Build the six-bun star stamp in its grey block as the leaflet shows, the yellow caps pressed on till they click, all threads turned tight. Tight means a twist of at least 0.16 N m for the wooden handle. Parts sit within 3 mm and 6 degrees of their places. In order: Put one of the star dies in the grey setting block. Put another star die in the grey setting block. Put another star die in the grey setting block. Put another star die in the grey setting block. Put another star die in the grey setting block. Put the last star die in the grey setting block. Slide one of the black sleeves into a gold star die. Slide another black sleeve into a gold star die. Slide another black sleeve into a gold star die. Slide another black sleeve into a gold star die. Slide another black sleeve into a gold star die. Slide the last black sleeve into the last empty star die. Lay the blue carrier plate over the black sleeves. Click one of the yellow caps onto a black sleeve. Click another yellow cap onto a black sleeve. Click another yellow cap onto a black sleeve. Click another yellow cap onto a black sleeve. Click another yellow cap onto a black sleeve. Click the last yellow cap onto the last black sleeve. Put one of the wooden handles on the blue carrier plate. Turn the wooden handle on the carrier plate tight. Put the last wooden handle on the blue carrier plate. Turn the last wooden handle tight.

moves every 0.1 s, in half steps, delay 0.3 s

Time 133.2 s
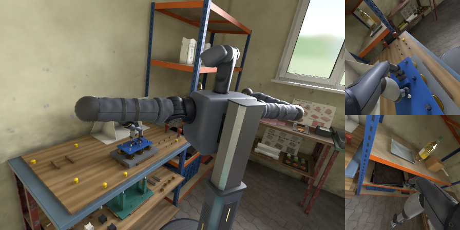C519 R619600578500600500453500588096t515488623i521606624m504606625r487607622l472604602e688562501 L458632488500600500441500419023t515472624i524433625m506434625r490458558l478459552e432554397

Li500502500r500500502
Lm500501500
L500494500l500500501
L500478500
L492464503500496500500t500504500i500496500m500496500
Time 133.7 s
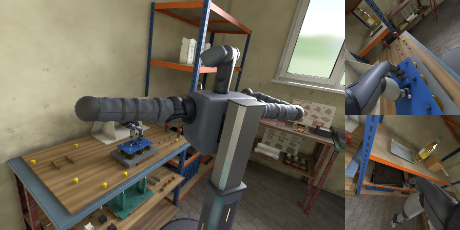C519 R619600578500600500453500588096t515488623i521606624m504606625r487607622l472604602e688562501 L458631488500600499442499419027t515474625i524432626m506432626r490459565l479462558e432554397

L466462509500488500500l500499501
L439468517500480500500
L416480522500472500500
L404494522500470500500
L400506520500468500500
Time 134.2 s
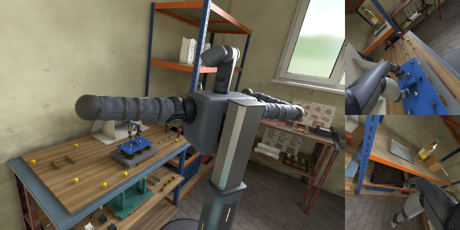C519 R619600578500600500453500588096t515488623i521606624m504606625r487607622l472604602e688562501 L453624489500600499447499415033t514477625i524429626m506429626r490459566l479461560e433552396

L400514518502468502500
L401518516502470502500
L401522512500472500500
L400524508500472500500
L400526506500472502500
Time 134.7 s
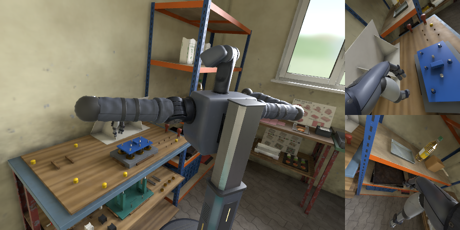C519 R619600578500600500453500588096t515488623i521606624m504606625r487607622l472604602e688562501 L427624495500600500473500404034t514478625i524429626m506429626r490459566l479461560e432554397

L400526504500472502500
L401526500500472502500
L402522496502472502500e491518523
L402520492502470502500e490514525
L402520490500470502500e489516531
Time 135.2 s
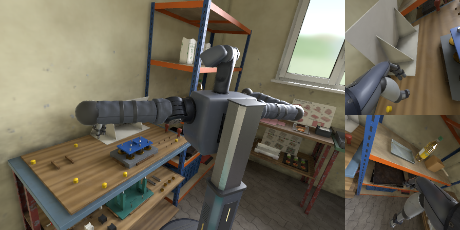C519 R619600578500600500453500588096t515488623i521606624m504606625r487607622l472604602e688562501 L400631496501600499499499400034t514478625i524429626m506429626r490459566l479461560e429560403

L408520491500472502500
L421518490500476502500
L439518491500482502500
L460518494500488502500
L478518497500492502500
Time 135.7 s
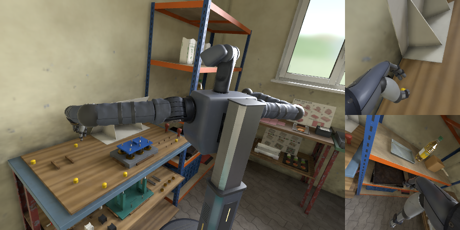C519 R619600578500600500453500588096t515488623i521606624m504606625r487607622l472604602e688562500 L374637494501600500526500403034t514478625i524429626m506429626r490459566l479461560e427565411

L490510499
hold
hold
hold
hold
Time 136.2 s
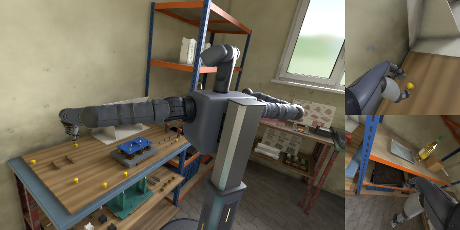C519 R619600578500600500453500588096t515488623i521606624m504606625r487607622l472604602e688562500 L366641493500600500534500406034t514478625i524429626m506429626r490459566l479461560e426569416

L500518498
L501536496t501497500i500502500m500501500
L503540496m500502500
L500532498t500494500i500506500m500505500
L500518500t500494500i500507500m500506500
Lt500495500i500507500m500506500
L500500500t500495500i500507500m500506500
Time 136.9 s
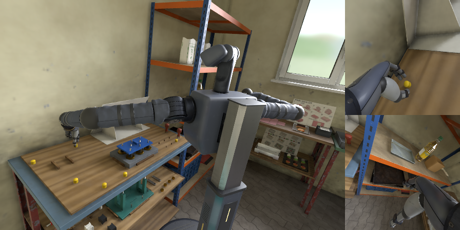C519 R619600578500600500453500588096t515488623i521606624m504606625r487607622l472604602e688562500 L366646492500600500534500406032t515476625i524430626m506429626r490459566l479461560e426571417

Lt500496500i500507500m500506500
Lt500495500i500507500m500506500
Lt500496499i499504499m500502499
Lt501489496i499506497m500504497r500500498l500500498
Lt502482493i498508496m500507496r500500497
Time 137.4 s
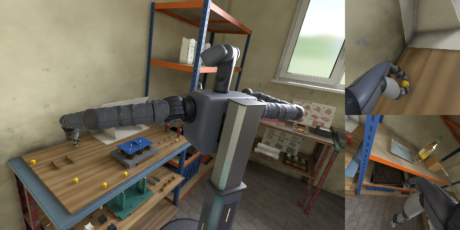C519 R619600578500600500453500588096t515488623i521606624m504606625r487607622l472604602e688562500 L366649492500600500534500406016t515469625i524439626m506438626r490459566l479461560e426573418

Lt502480493i498509496m499508496l501500497
Li498510497r500500497
L500496500m499509496r500500497l501499497
L500478500500498500500
L504458501500500500500i498510496r500500497l500500498
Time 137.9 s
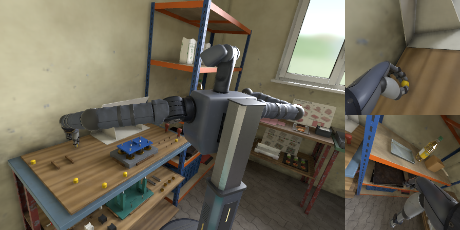C519 R619600578500600500453500588096t515488623i521606624m504606625r487607622l472604602e688562500 L366649492500600500534500406012t515467624i524441626m506440625r490459563l479461558e426573418

L524446500500508500500l500500498
L549446499500516500500r500499497l500500498
L575452499500524500500
L595462498500532500500l500499498
L608472496500536498500r499499498
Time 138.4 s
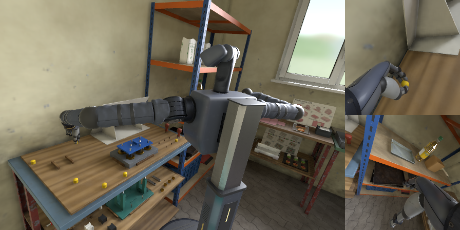C519 R619600578500600500453500588096t515488623i521606624m504606625r487607622l472604602e688562500 L368642492500600500532500405011t515467624i525442626m505440625r490460559l479460554e426569415

L610478494500536498500
L610482492498534498500
L610482492498534498500
L611482490500534498500
L611482488500534498500
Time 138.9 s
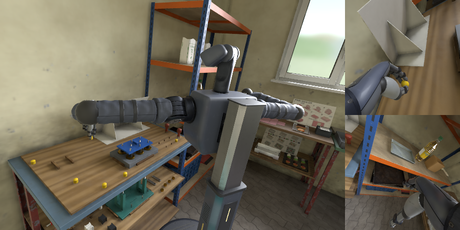C519 R619600578500600500453500588096t515488623i521606624m504606625r487607622l472604602e688562500 L393632491499600500504500400011t515467624i525442625m505440625r490458556l478459552e430559402

L611482486500536498500
L611482486500536498500e513488478
L609482486498536498500
L609482486498538498500
L609486486500538498500
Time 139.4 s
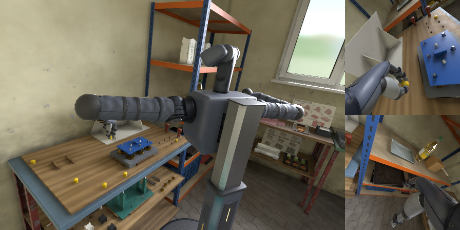C519 R619600578500600500453500588096t515488623i521606624m504606625r487607622l472604602e688562500 L423626488499600500473500404011t515467624i525442625m505440625r490458556l478459551e434551394

L605490485500536498500
L593496485500532498500
L576506489500528498500
L550516493498520498500
L527520498498510498500
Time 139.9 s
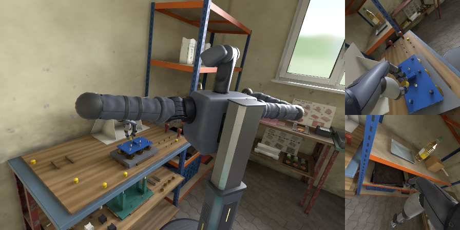C519 R619600578500600500453500588096t515488623i521606624m504606625r487607622l472604602e688562501 L453622484499600500442500419011t515467624i525442625m505440625r490458556l478459551e436549392

L512514500500504500500
hold
hold
hold
hold
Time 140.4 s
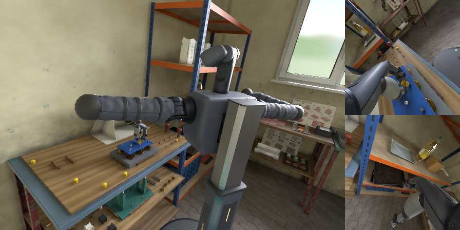C519 R619600578500600500453500588096t515488623i521606624m504606625r487607622l472604602e688562501 L465625483500600500430500429011t515467624i525442625m505440625r490458556l478459551e434552394

hold
L500504500
L502506498
L502508498
L500508500
L500510500
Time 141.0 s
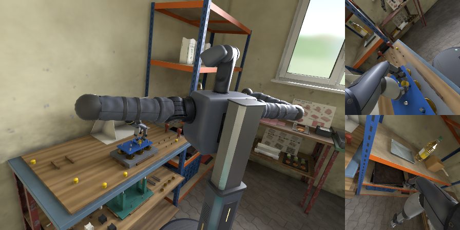C519 R619600578500600500453500588096t515488623i521606624m504606625r487607622l472604602e688562501 L465626483500600500430500429011t515467624i525442625m505440625r490458556l478459551e434552394

L500510500
L500510500
L500510500
L500510500
L500508500
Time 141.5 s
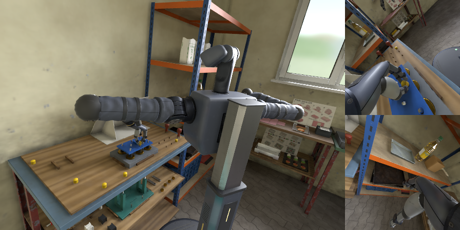C519 R619600578500600500453500588096t515488623i521606624m504606625r487607622l472604602e688562500 L465629483500600500430500429011t515467624i525442625m505440625r490458556l478459551e433552395

L500504500t503482494i497510496r500499500l500499499
L500502500
hold
hold
Lt502482494m501507497
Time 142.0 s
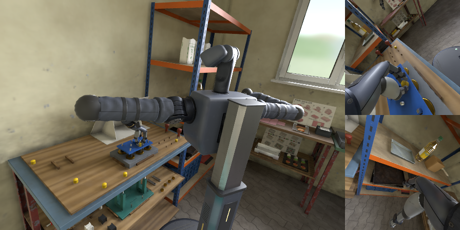C519 R619600578500600500453500588096t515488623i521606624m504606625r487607622l472604602e688562501 L465630483500600500430500429011t515467624i524442625m505440625r490458556l478458551e433553396

L500504500t502478491i498512495m500509496
L500508500t502477491i498513495m500510496
L500512500t503475490i497513495
L500514500t503472488i497514494m500512494
L498514500t504470487i497515494m499514494
L498518500t504468486i497516493m499514494
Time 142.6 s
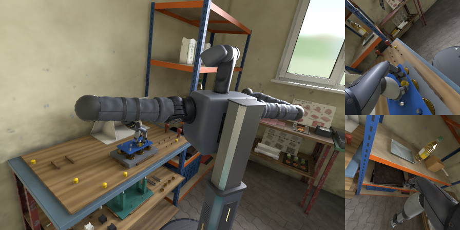C519 R619600578500600500453500588096t515488623i521606624m504606625r487607622l472604602e688562501 L465631483500600500430500429010t515467624i524443625m506440625r490457556l478458551e433553396

L498520500
L498500502500500500500i496514494m500514493
L498500502
hold
hold
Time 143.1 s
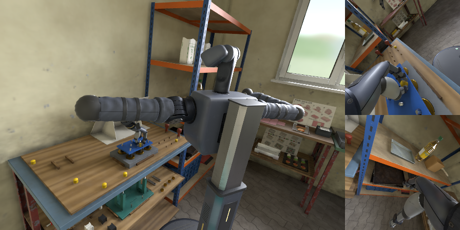C519 R619600577500600500453499588096t515488623i521606624m504606625r487607622l472604602e688562501 L466632483499600501430500429009t515466624i524444624m505441624r490457556l478458551e433553396

hold
hold
L498500500498500500500t503473489i498514495m499513494
L498496500t501488496i499506498m500506498
Lt500501500i500499500m501500500
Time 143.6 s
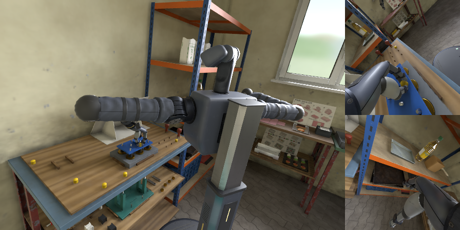C519 R619600577500600500453500588096t515488623i521606624m504606625r487607622l472604602e688562501 L465631483500600501430500429009t515466624i523443625m506440625r490457556l478458551e433553396

Lt500502500i499498500m501498500
L500498500t500502500i499497500m500497500
Lt500503500i499496500m500496500
Lt500507500i500491500m500492500r500501502l500502503
Lt500506500i501491500m500494500r500502506
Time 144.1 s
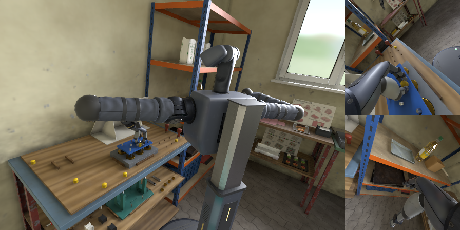C519 R619600578500600500453500588096t515488623i521606624m504606625r487607622l472604602e688562500 L465631483500600500430500429013t515468624i523442625m506439625r490457556l478458551e433553396

Lt500503500i501494500m500497500r500501505l501502506
Li501499500l501500504
L500488500r500500502l501500502
L502470502500502500500t500501500i500499500m500499500r500500502l500500502
L508462515500510500500t500503500i500497500m500497500r500500502
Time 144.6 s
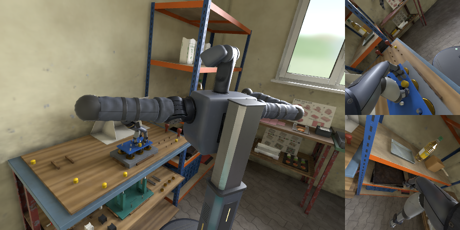C519 R619600578500600500453500588096t515488623i521606624m504606625r487607622l472604602e688562501 L465631483500600500430500429029t514475624i523431625m506431625r490459561l478460554e433553396

L517468535500520500500r500500502
L523480550500528500500r500500502l500500501
L526492556500534500500l501500501
L530498559500538500500r500501501
L532502557498538500500r500501501
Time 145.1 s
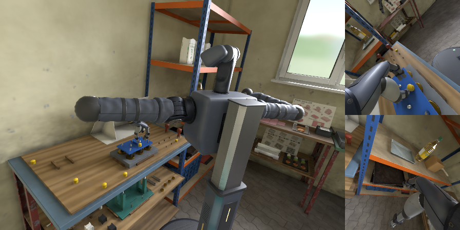C519 R619600577500600500453499588096t515488623i521606624m504606625r487607622l472604602e688562501 L467624486500600500425500434033t514477624i524429625m506429625r490459564l478460558e431555398

L531506553500536500500l500501501
L531508549500536500500
L532510545500538500500
L532510541500538500500
L535510537500536500500e508524580
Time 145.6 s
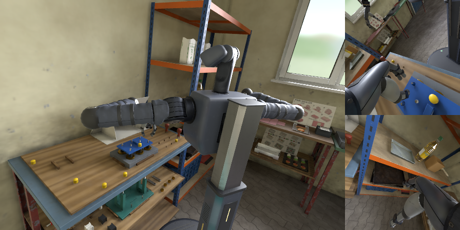C519 R619600578500600500453500588096t515488623i521606624m504606625r487607622l472604602e688562500 L475624502500600500407500463034t514478624i524429625m506429625r490460566l479461559e425573422

L536512532500536500500
L537512526500536500500
L538512520500536500500
L538510516502538500500
L538510514502538500500
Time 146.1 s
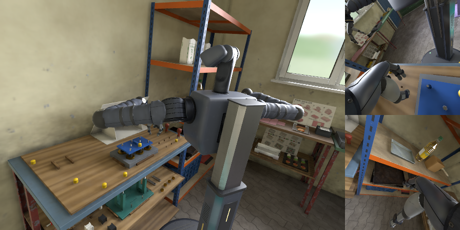C519 R619600578500600500453500588096t515488623i521606624m504606625r487607622l472604602e688562500 L484627513500600499400500498034t514478624i524429625m506429625r490460566l478461560e427582445

L540510514500536500500
L542508516500536500500
L543508521500536500500
L545506525500536500500
L546504529500538500500
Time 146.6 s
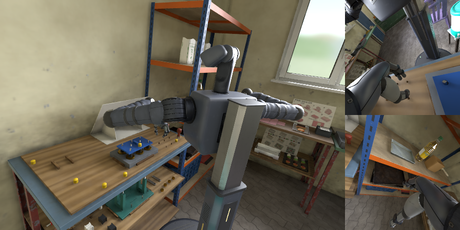C519 R619600578500600500453500588096t515488623i521606624m504606625r487607622l472604602e688562501 L494630517500600500405500532034t514478624i524429625m506429625r490460566l478461560e433587462

L547502537500538500500
L548502543500536500500
L549502550500536500500e564488576
L548506556500536500500
L548510558502536500500e576482572
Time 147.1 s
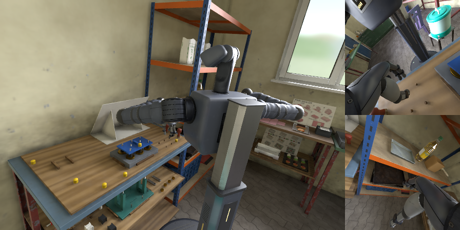C519 R619600578500600500453500588096t515488623i521606624m504606625r487607622l472604602e688562501 L507631525500600500423500563034t514478624i524429625m506429625r490460566l478461560e445590481

L545520553502532500500e572474563
L537530548502528500500e569480551
L523534534502518500500e554496532
L512532518500508500500
L503522507500504500500
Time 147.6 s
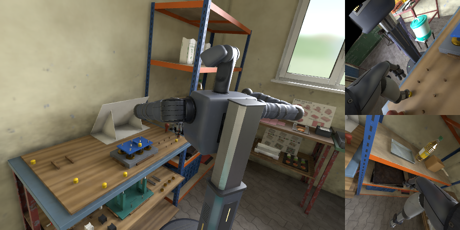C519 R619600578500600500453500588096t515488623i521606624m504606625r487607622l472604602e688562501 L520634540500600499448501585034t514478624i524429625m506429625r490460566l478461560e464585501

hold
L498502498502500500500
hold
L500500500
hold
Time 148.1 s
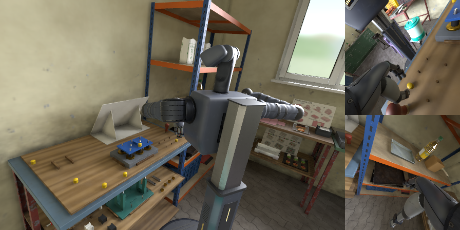C519 R619600578500600500453500588096t515488623i521606624m504606625r487607622l472604602e688562501 L523640545500600499456501590034t514478624i524429625m506429625r490460566l478461560e473586506

hold
L500502500
L500518502
L500536502t501497500i500503500m500503500
L500540502t501495499m500502499l500499499
L500532502t500497500i500503500m500503500l500499500
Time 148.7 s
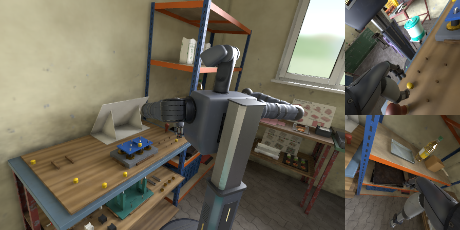C519 R619600578500600500453500588096t515488623i521606624m504606625r487607622l472604602e688562500 L523641545500600500456500590034t514478624i524429625m506429625r490460566l478461560e472586505

L500518500t500496500i500505500m500504500
Li500505500
Lt500497500i500505500m500504500
Lt500497500i500505500m500504500
L500500500500498500500t500497500i500505500m500504500
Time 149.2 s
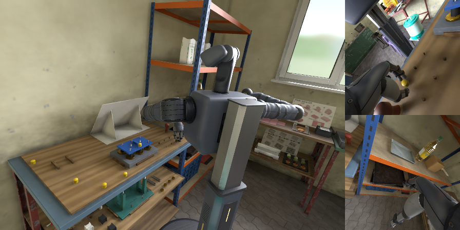C519 R619600578500600500453500588096t515488623i521606624m504606625r487607622l472604602e688562500 L523649545500600500456500590026t515474624i524433625m506432625r490460566l478461559e475589505

Lt500497500i500506500m500504500
Lt500497500i500501499m500504500
Lt500501500m500504500
Lm500505500
L498500500t500494499i499506499m500502499l501500499
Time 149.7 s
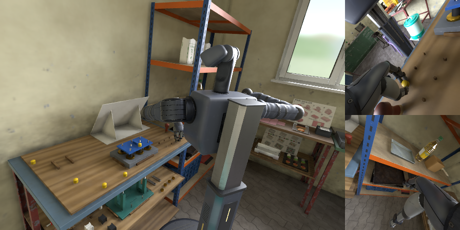C519 R619600578500600500453500588096t515488623i521606624m504606625r487607622l472604602e688562500 L523649545500600500455500589015t515469624i524440626m506439625r490460566l478460560e474589505

Lt501488497i499508499m500504498r500500497l501500497
L498498500t501487496i499508498m500504497
L498482500m500505497r500500497
L496462499r500500497l501500498
L481450495500494500500i498507498l501500498
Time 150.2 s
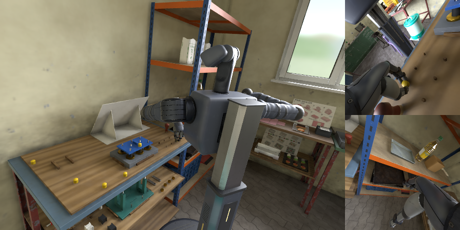C519 R619600578500600500453500588096t515488623i521606624m504606625r487607622l472604602e688562500 L523649545500600500455500589013t515468624i524441626m506441625r490460564l479460558e474590505

L459450490500486500500r500500497l500500498e448476482
L432460480500476498500r500500497l500500498e423482462
L414474467500466500500e407492442
L411482448498464500500t502486496i498509497r500499497l500499498e402500423
L417480435498466500500t502488497i498508497m500504499l500499498e404498409
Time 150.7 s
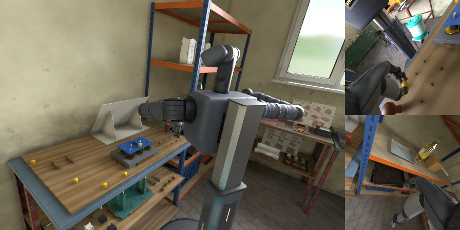C519 R619600578500600500453500588096t515488623i521606624m504606625r487607622l472604602e688562500 L517638544500600500449499586012t515468624i524441626m506441624r490460560l479460555e468586503

L419476432500466500500e413496404
L417472435500464500500t502486496i499509497m500505498r500499499l500499499e420486399
L414470441498464498500l500499499e430480397
L411470443498464500500t502483495i498510497m499506498r500498499e442476399
L411472445498464500500t502485496i498509497m499505498
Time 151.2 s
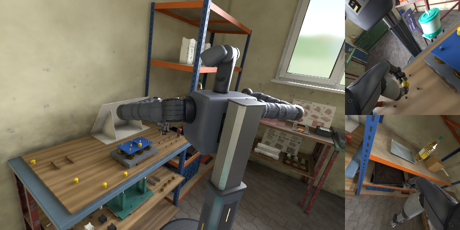C519 R619600578500600500453500588096t515488623i521606624m504606625r487607622l472604602e688562500 L494632528500600501424499564012t515468624i524441625m506441625r490459557l478459552e442584482

L413474447500466500500t502489496i498508497m500504498
L422482452500470500500t502489497r499499500
L435492460500474500500t502488496
L453504473498480500500t502486496i498508497
L472512486498488500500
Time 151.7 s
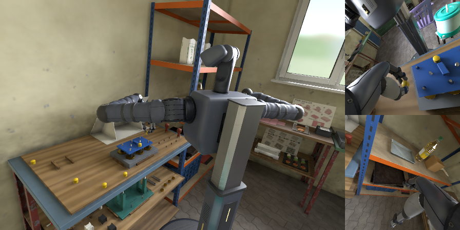C519 R619600578500600500453500588096t515488623i521606624m504606625r487607622l472604602e688562500 L470624513500600501407500536012t515468624i524441626m506441625r490457556l478458551e427578453

L487510494t502485495i498509497
hold
hold
Lt502486496
hold
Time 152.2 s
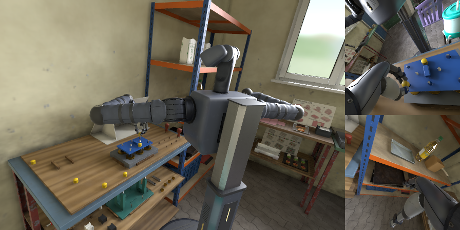C519 R619600578500600500453500588096t515488623i521606624m504606625r487607622l472604602e688562500 L461626508500600500403500523012t515468624i524441625m506441625r490457556l478458551e425576440

hold
L500502500
L502504500
L504506501
L502508500
L500510500
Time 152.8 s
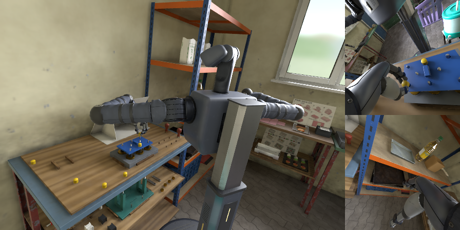C519 R619600578500600500453500588096t515488623i521606624m504606625r487607622l472604602e688562500 L461626508500600500403500524012t515468624i524441626m506441625r490457556l478458551e425576440

L500510500
L500510500
L500510500
L500510500
L500510500
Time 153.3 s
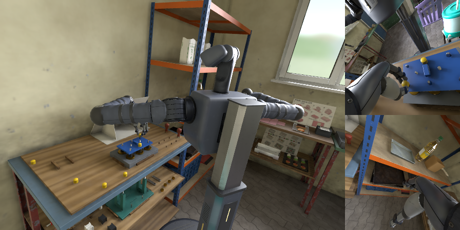C519 R619600578500600500453500588096t515488623i521606624m504606625r487607622l472604602e688562500 L461628508500600500403500524012t515468624i524441626m506441625r490457556l478458551e425577441

L500508500
hold
Lt503484495i498511496
Lt503483494m499505498
hold
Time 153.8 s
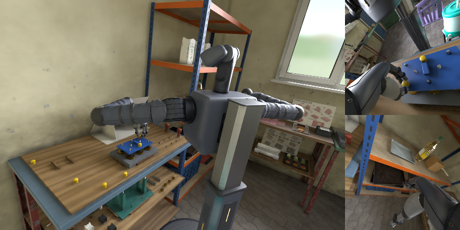C519 R619600578500600500453500588096t515488623i521606624m504606625r487607622l472604602e688562500 L461630508500600500403500524012t515468624i524441626m506441625r490457556l478458551e425577441

L500504498t504476491i496515494m499509497
L500506498t505470487i496518492m500512495
L500510500i496519492
L500514500t506469486i496520491
L500516498i495519492m499512495
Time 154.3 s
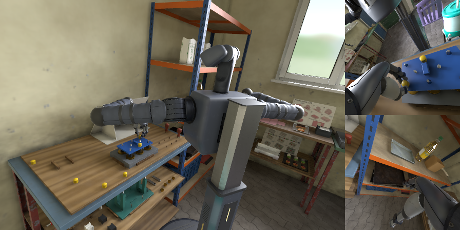C519 R619600578500600500453500588096t515488623i521606624m504606625r487607622l472604602e688562500 L461630508500600500403500524011t515467624i524441625m505441625r490457556l478458551e425577441

L500520498
L498522498
L500524500t504468486i498518493m500513493
L500528500e500500500
L498502502500500500500
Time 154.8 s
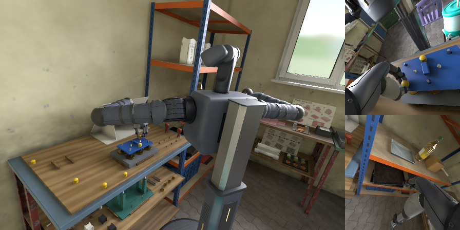C519 R619600577500600500453499588096t515488623i521606624m504606625r487607622l472604602e688562500 L461631508500600501403500524010t515467624i522441625m505443624r490457556l478458551e425578441

Le501504496
L498500500
hold
hold
hold
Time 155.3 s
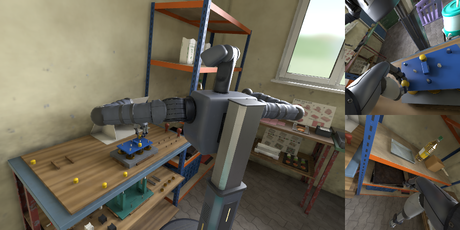C519 R619600578500600500453500588096t515488623i521606624m504606625r487607622l472604602e688562500 L461632508501600501403500524010t513467624i522442625m506444624r490457556l478458551e425578441

L498498498t504473489i498515494m499511495
L498494498t502488497i499507498m500505498
L500494498500498502500t500501500i500499500m500499500
L500494500t500502500i500498500m501498500
L500496500500500500500t500502500i500497500m500497500
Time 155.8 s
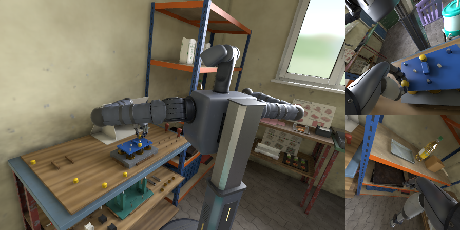C519 R619600578500600500453500588096t515488623i521606624m504606625r487607622l472604602e688562500 L461631508501600501403500524010t513467624i523442625m506444624r490457556l478458551e426578441

Lt500503500i499497500m500496500
Lt501506500i500492500m500492501r500502503l500501503
Lt502505500i501493500m500491501r500503504
L500500500t502502500m500494501r500502507l501502506
Li501499500l500500503
